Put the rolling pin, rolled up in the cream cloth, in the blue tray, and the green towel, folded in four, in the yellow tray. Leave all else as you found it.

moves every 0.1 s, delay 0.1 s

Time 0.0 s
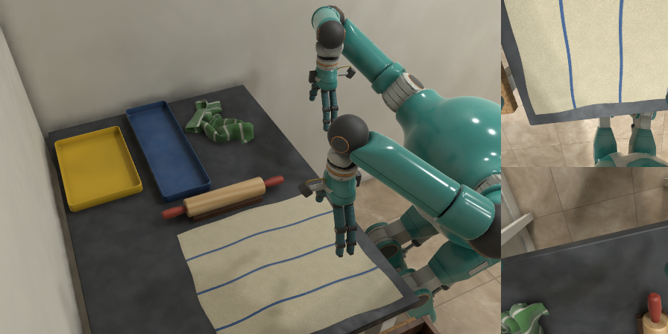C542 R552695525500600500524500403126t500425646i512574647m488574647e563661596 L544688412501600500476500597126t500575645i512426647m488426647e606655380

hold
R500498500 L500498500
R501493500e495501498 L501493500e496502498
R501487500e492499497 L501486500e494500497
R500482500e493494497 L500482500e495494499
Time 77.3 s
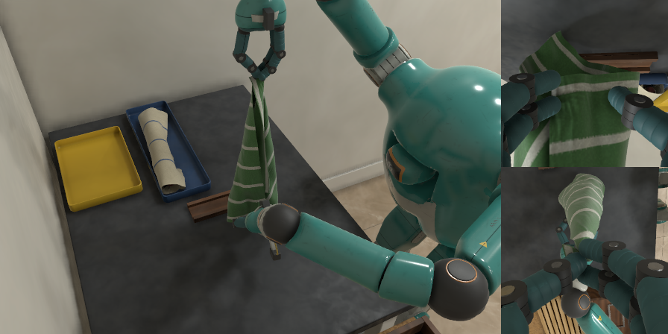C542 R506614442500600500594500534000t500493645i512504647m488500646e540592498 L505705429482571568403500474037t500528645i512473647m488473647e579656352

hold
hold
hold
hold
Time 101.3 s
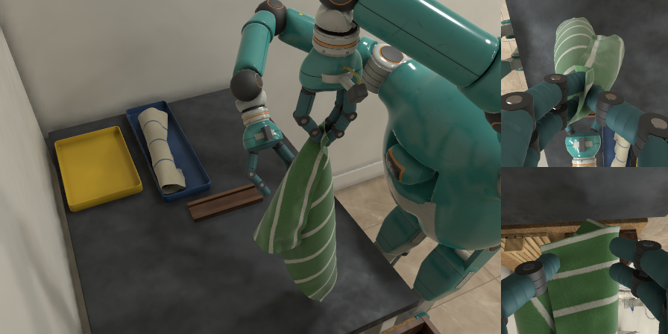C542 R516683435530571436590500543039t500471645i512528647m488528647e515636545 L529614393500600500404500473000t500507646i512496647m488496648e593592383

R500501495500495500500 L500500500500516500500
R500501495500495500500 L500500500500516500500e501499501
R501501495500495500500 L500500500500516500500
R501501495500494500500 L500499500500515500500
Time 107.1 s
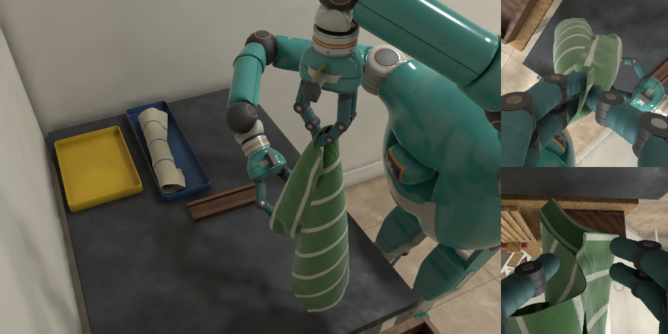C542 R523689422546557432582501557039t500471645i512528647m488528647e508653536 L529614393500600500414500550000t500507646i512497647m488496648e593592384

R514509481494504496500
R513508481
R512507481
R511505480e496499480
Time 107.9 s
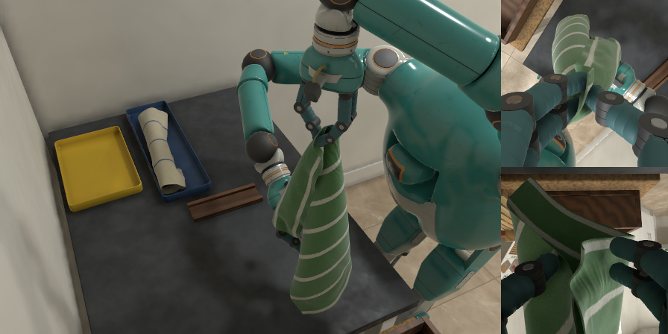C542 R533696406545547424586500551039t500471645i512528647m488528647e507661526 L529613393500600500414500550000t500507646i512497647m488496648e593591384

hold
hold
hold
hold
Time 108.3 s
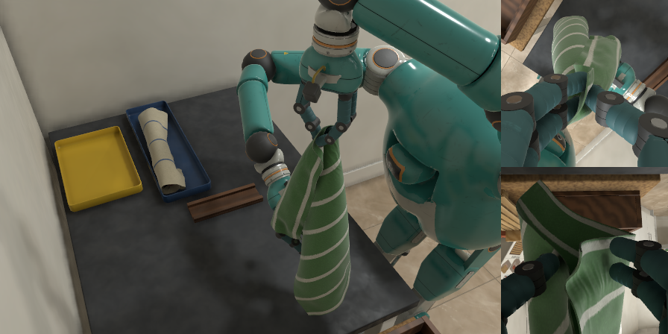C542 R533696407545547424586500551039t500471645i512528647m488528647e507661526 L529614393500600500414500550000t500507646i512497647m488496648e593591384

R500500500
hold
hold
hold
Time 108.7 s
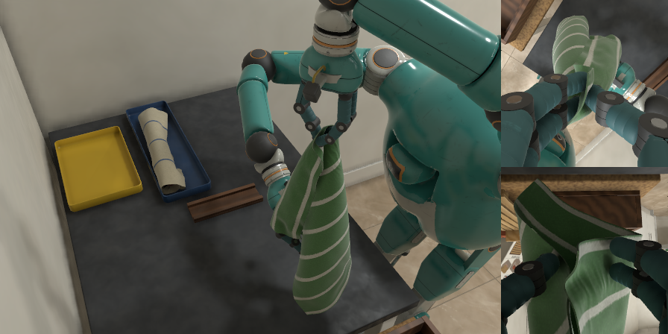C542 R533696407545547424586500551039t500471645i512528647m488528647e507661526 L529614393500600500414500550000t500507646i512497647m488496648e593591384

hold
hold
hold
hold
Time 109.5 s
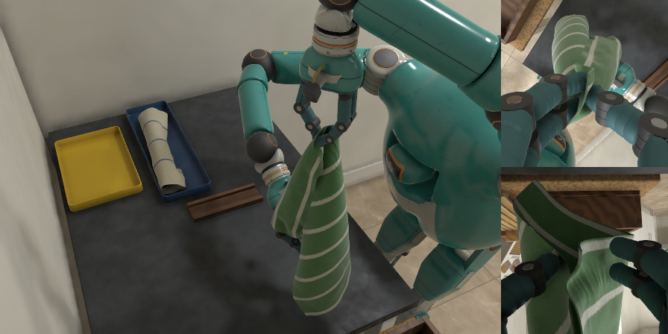C542 R533696407545547424586500551039t500471645i512528647m488528647e507661526 L529614393500600500414500550000t500507646i512497647m488496648e593591384

hold
R499504502t500503500i500497500m500497500
R498507504t500505500i500495500m500494500
R499507505t500505500i500495500
R501505504t500503499i500497499m500497499
R504503503t500502500i500498500m500499500
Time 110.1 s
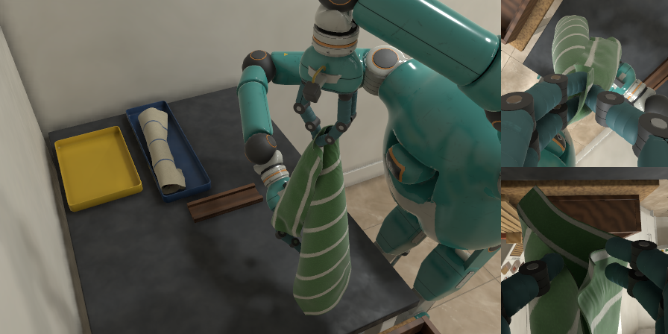C542 R533698408545547424586500551031t500475645i512524647m488523647e507663527 L529614393500600500414500550000t500507646i512497647m488496648e593591384

R507501502t500501500
R506497500
R503495498
R502494497
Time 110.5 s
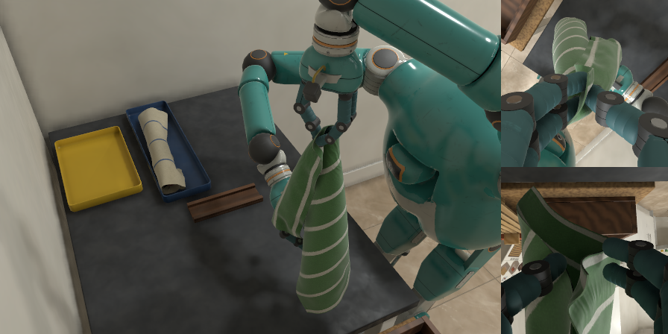C542 R535698409545547424586500551028t500477645i512522647m488522647e507663528 L529614393500600500414500550000t500507646i512497647m488496648e593591384

R503494497
hold
hold
hold
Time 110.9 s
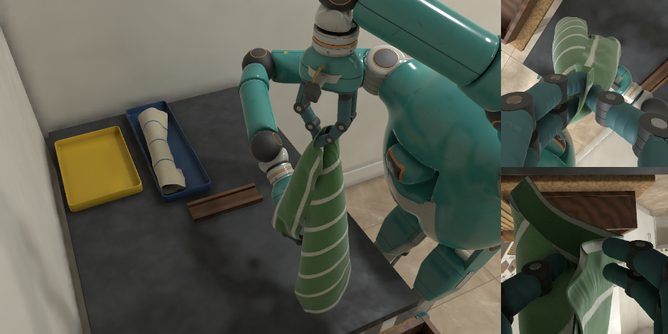C542 R536696408545547424586500551028t500477645i512522647m488522647e507661527 L529614393500600500414500550000t500507646i512497647m488496648e593591384

hold
hold
hold
hold
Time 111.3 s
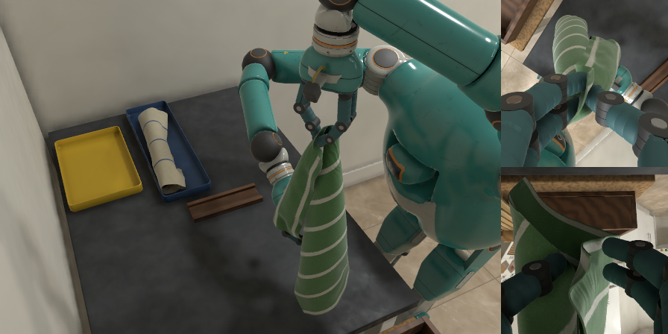C542 R536696408545547424586500551028t500477645i512522647m488522647e507661527 L529614393500600500414500550000t500507646i512497647m488496648e593591384

hold
R497502504t500503500i500497500m500496500e500499504
R496504508t500504500i500495500m500494500e501501507
R497503506t500504500i500495500m500494500e501502506
R499500502t500504500i500495500m500494500e501500502
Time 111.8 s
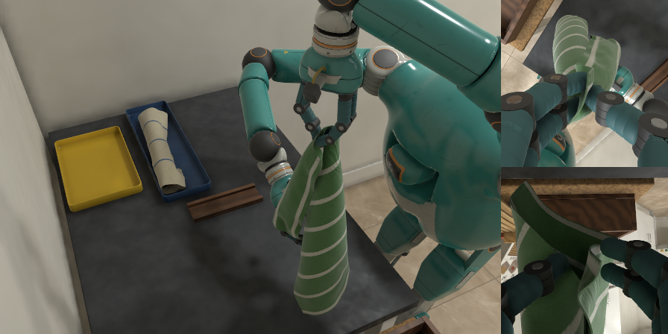C542 R535697409545547424586500551023t500479645i512520647m488519647e507661529 L529614393500600500414500550000t500507646i512497647m488496648e593592384

Rt500504500i500495500m500494500
R501500500t500504500i500495500m500494500
R502500501t500504501i500495500m500494500
Rt500504501i500495500m500494500
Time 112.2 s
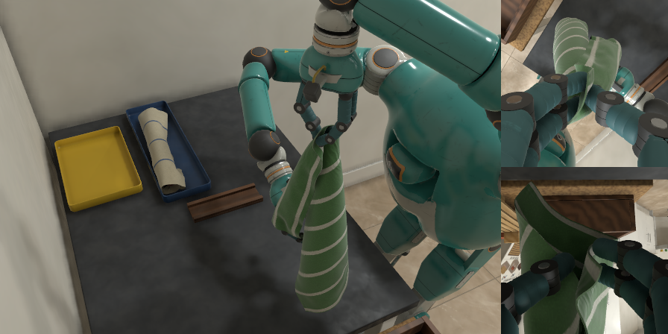C542 R535697410545547424586500551012t500484645i512514647m488512647e507661529 L529614393500600500414500550000t500507646i512497647m488496648e593591384

Rt500505500i500495500m500494500
R501499500t500506500i500495500m500494500
Rt500506500i500494500m500494500
R501499500t500506500i500494500m500494500
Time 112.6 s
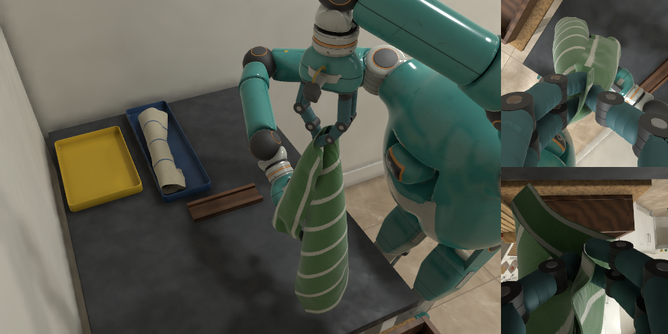C542 R535697410545547424586500551000t500490646i512508647m488506647e507661529 L529614393500600500414500550000t500507646i512497647m488496648e593591384

R501500501t500506499i500494499m500496499
Rt500504498i500497499
Rt500508497i500494498m500493497
Rt500511495i500492496m500490495
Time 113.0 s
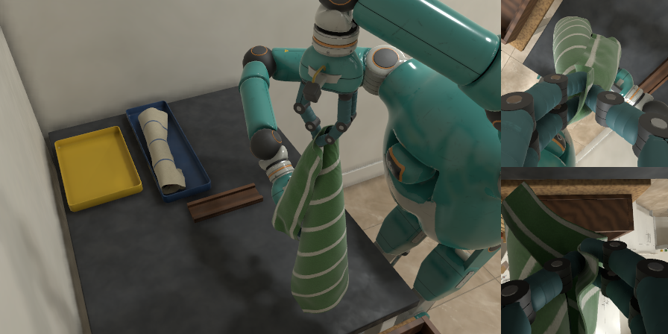C542 R536697410545547424586500551000t500492647i512505648m488504648e507661530 L529614393500600500414500550000t500507646i512497647m488496648e593591384

Rt500512495i500491496m500489495
hold
hold
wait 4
R498499502501500501500 L501500498500498501500
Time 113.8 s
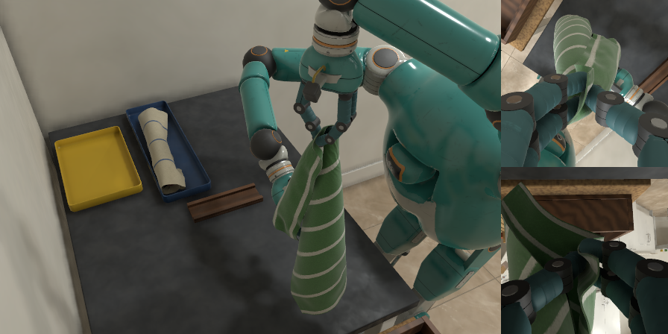C542 R536697410545547424586500551000t500493647i512504647m488504648e507661530 L529614393500600500414500550000t500507646i512497647m488496648e593591384

R490496517507502505500 L506503490499488503500
R482491534513503511500e506457522 L511507482499478504500
R478485540516504514500e510449525 L514513480499475505500
R478482538516505514500e512456520 L513518483499476506500
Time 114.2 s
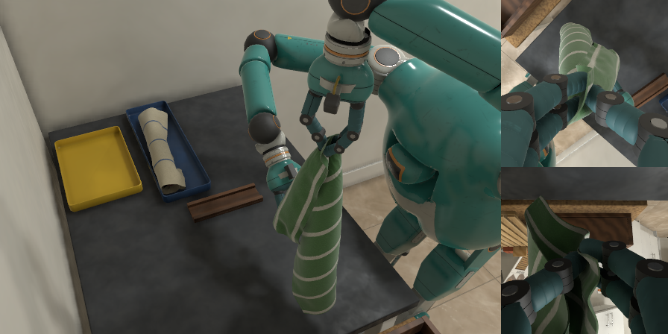C542 R530695420537561430587504548000t500493647i512504647m488504648e508652535 L532616388496600499405497531000t500507646i512496647m488496648e599590379

R478478536516505514500e513462517 L511522486499478506500e524506470
R479475535516505514500t500511495e514466514 L509525487500480506500e519513466
R479472533516505515500 L509525488500481507500e517515467
R480474532517505515500 L509529489500481507500e515519470
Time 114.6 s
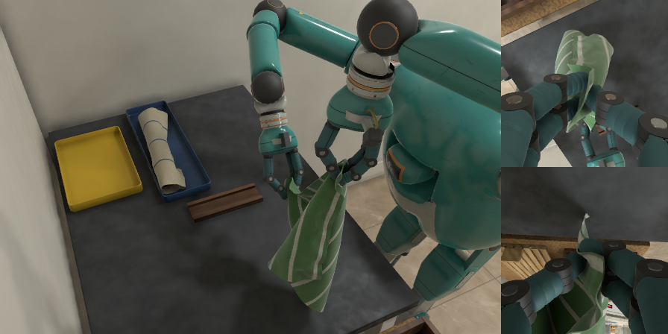C542 R520685436516581444590512543000t500493646i512504647m488504648e514634543 L536626382488599495401488499000t500507646i512496647m488496648e609592366

R481469529516505515500 L507529494500483507500e513519473
R482467527515505515500 L505533498500485507500e509521475
R482464524515505515500 L504536502500487508500e508522477
R483463522516505515500 L503539503500488508500e505523479
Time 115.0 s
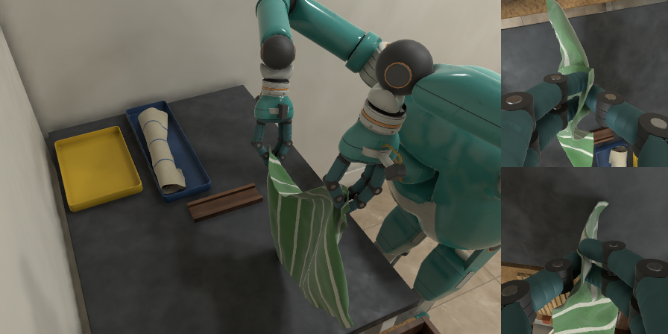C542 R512672449492593464589523540000t500493646i512504647m488504648e520623546 L539640380479597490406477475000t500507646i512496647m488496648e615601354

R484461521515505516500 L503538504501489508500e504521483
R485465520514505515500 L503536505501490508500
R491479512509503509500 L502523504500494505500
R497492504
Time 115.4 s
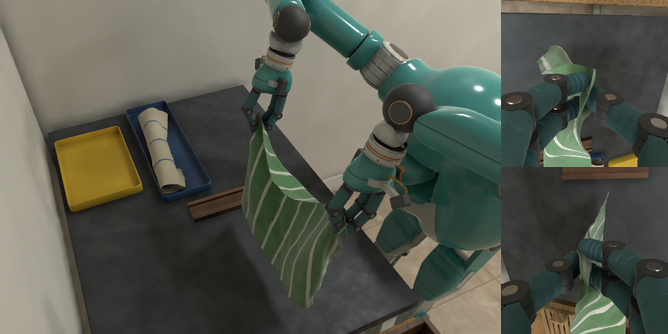C542 R505657459470594484586534539000t500493646i512504647m488504648e523615542 L540656381469594486414466462000t500506646i512496647m488496648e617610346

hold
hold
hold
hold
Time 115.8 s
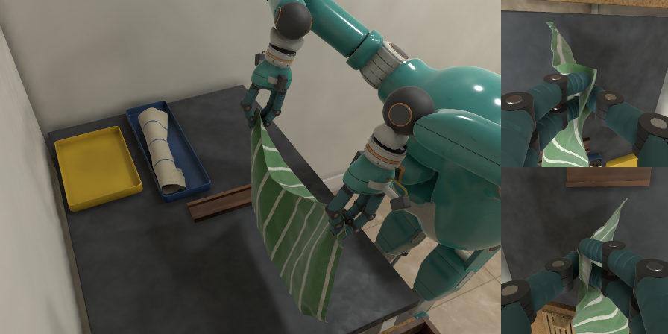C542 R504656459469594485585534539000t500493646i512504647m488504648e523614542 L540656382469594486415466461000t500506646i512496647m488496648e618610346

hold
R500501499
hold
hold
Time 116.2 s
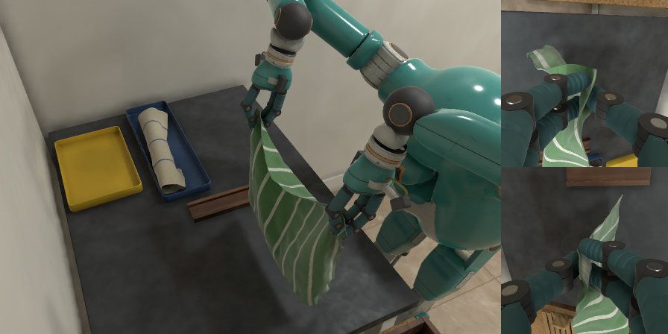C542 R504656459469594485585534539000t500493646i512504647m488504648e523614542 L540656382469594486414466461000t500506646i512496647m488496648e618610346

hold
hold
hold
hold
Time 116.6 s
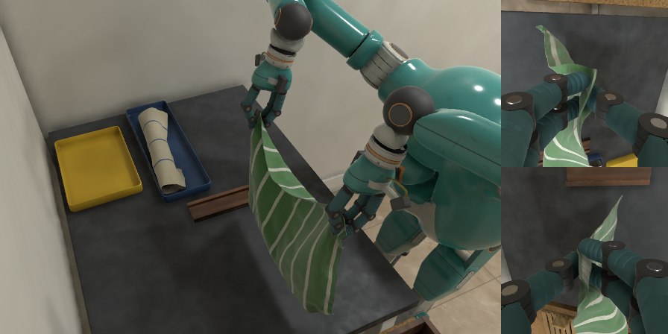C542 R504656459469594485585534539000t500493646i512504647m488504648e523614542 L540656382469594486414466461000t500506646i512496647m488496648e618610346

hold
hold
hold
hold
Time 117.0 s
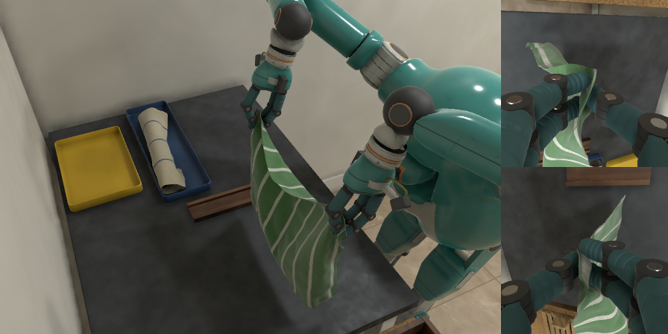C542 R504656459469594485585534539000t500493646i512504647m488504648e523614542 L540656382469594486414466461000t500506646i512496647m488496648e618610346

hold
hold
hold
hold
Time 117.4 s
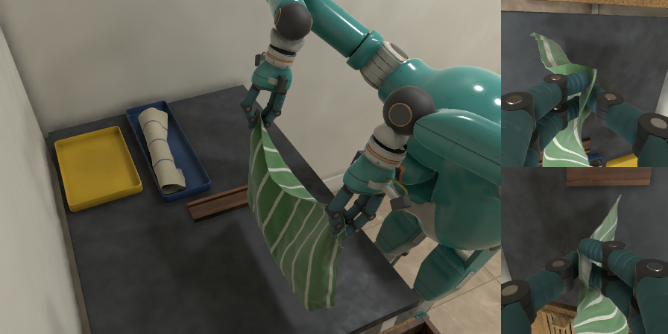C542 R504656459469594485585534539000t500493646i512504647m488504648e523614542 L540656382469594486414466461000t500506646i512496647m488496648e618610346

hold
hold
hold
hold
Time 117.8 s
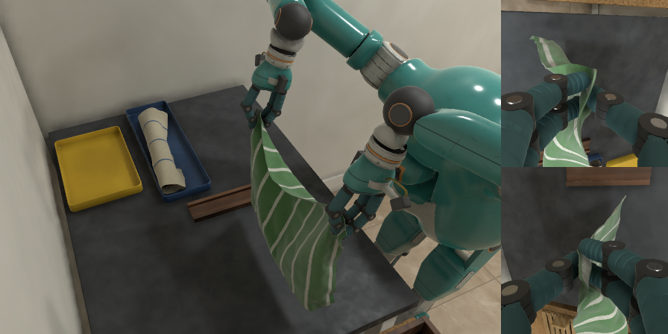C542 R504656459469594485585534539000t500493646i512504647m488504648e523614542 L540656382469594486414466461000t500506646i512496647m488496648e618610346

hold
hold
hold
hold
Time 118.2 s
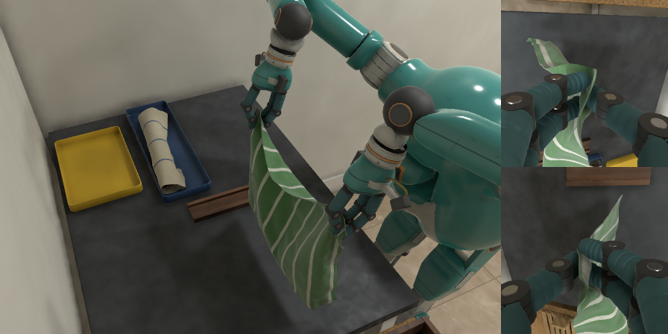C542 R504656459469594485585534539000t500493646i512504647m488504648e523614542 L540656381469594486414466461000t500506646i512496647m488496648e618610346

hold
hold
hold
hold
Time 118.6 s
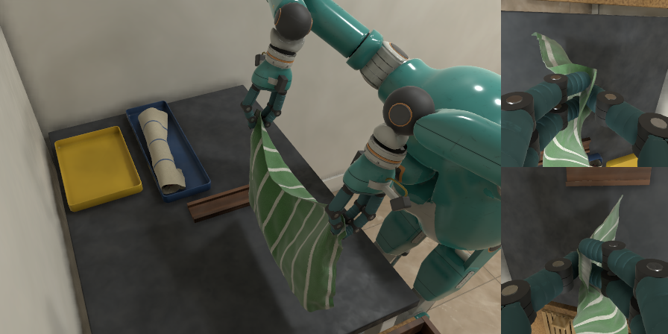C542 R504656459469594485585534539000t500493646i512504647m488504648e523614542 L540656381469594486414466461000t500506646i512496647m488496648e618610346

hold
hold
hold
hold
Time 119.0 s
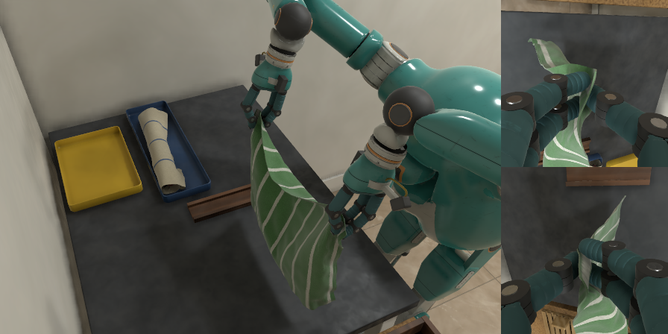C542 R504656459469594485585534539000t500493646i512504647m488504648e523614542 L540656381469594486414466461000t500506646i512496647m488496648e618610346

hold
hold
hold
hold
